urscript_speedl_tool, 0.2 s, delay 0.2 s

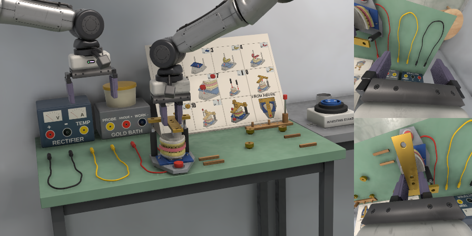R -38 368 1349, -2 100 0, -98 -2 -20, 25. L -226 284 1312, 0 100 0, -95 0 -30, 94. Base. Camera 1337, -2 26 96, 100 6 0

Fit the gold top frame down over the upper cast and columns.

speedl(in_tool([0.000, 0.000, 0.009, 0.00, 0.00, 0.00]), a=5) # right
rq_move(218) # right
speedl(in_tool([0.000, 0.000, 0.000, 0.00, 0.00, 0.00]), a=5) # left
rq_move(0) # left
set_base([0.000, 0.000, 0.00])
